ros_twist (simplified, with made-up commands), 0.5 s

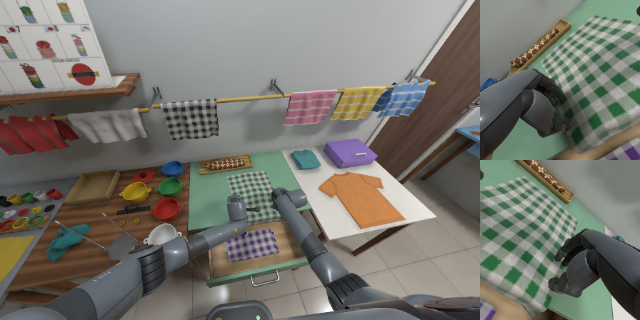R 575 -251 813, -1 1 -100, 100 9 -1, 33, tips 17 22 124, 26 71 124, 6 72 124, -13 40 67. L 557 -36 811, -1 0 -100, -100 -9 1, 34, tips 17 -22 124, 26 -72 124, 6 -72 124, -13 -40 67. Base. Head -6 45. Camera 131 -8 1601, 71 -7 -70, -10 -100 0

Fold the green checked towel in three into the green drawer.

right_twist: {linear: {x: -0.002, y: -0.001, z: -0.018}, angular: {x: 0.00, y: 0.00, z: 0.00}}
right_gripper: {position: 0.034}
right_thumb: {thumb_x: 0.000, thumb_y: 0.000, thumb_z: 0.000}
right_index: {index_x: 0.000, index_y: 0.000, index_z: 0.000}
right_middle: {middle_x: 0.000, middle_y: 0.000, middle_z: 0.000}
right_ring: {ring_x: 0.000, ring_y: 0.000, ring_z: 0.000}
left_twist: {linear: {x: 0.001, y: 0.000, z: -0.018}, angular: {x: 0.00, y: 0.00, z: 0.00}}
left_gripper: {position: 0.033}
left_thumb: {thumb_x: 0.000, thumb_y: 0.000, thumb_z: 0.000}
left_index: {index_x: 0.000, index_y: 0.000, index_z: 0.000}
left_middle: {middle_x: 0.000, middle_y: 0.000, middle_z: 0.000}
left_ring: {ring_x: 0.000, ring_y: 0.000, ring_z: 0.000}
cmd_vel: {linear: {x: 0.000, y: 0.000}, angular: {z: 0.000}}
head: {pan: 0.00, tilt: 0.00}
